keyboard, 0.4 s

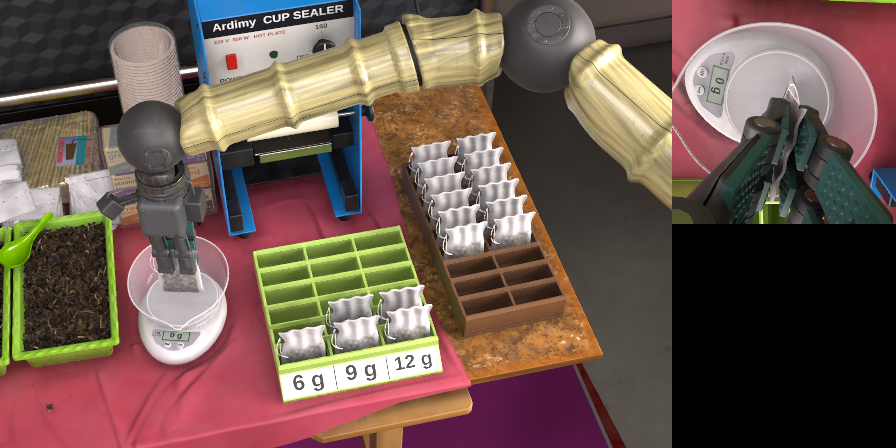R -241 1163 983, 0 100 1, 8 -1 100, 6. Base. Camera 1274, -2 74 67, 100 2 0

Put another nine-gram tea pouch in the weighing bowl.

> d1 f1 z20
